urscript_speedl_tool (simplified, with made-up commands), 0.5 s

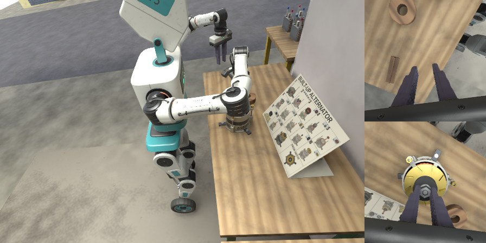R 184 700 804, 0 100 0, -33 0 94, 21. L 139 639 1112, 0 100 0, -84 0 -55, 33. Base. Camera 887, -12 71 70, 99 16 0

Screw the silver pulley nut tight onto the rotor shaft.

right: speedl(in_tool([0.000, 0.000, 0.000, 0.01, 0.00, 1.88]), a=5)
right: rq_move(255)
left: speedl(in_tool([0.000, 0.000, 0.000, 0.00, 0.00, 0.00]), a=5)
left: rq_move(189)
set_base([0.000, 0.000, 0.000])
